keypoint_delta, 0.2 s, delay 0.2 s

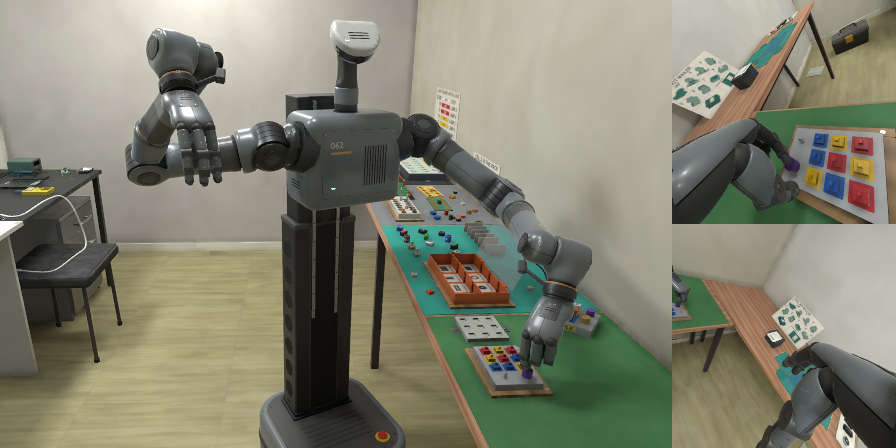R -233 209 860, 0 100 0, 47 0 -88, 96, tips 17 -13 122, 29 106 123, 6 107 125, -18 107 121. L 413 590 849, 7 100 4, 61 -8 79, 11, tips 17 -25 124, 25 -61 122, 6 -44 75, -13 -40 66. Base. Camera 644, 1 34 94, 100 -2 0

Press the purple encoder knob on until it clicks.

R503500497499500500499501500 L504494502507498511498501498t500500500i501484505m500500500r500500500 B500500501
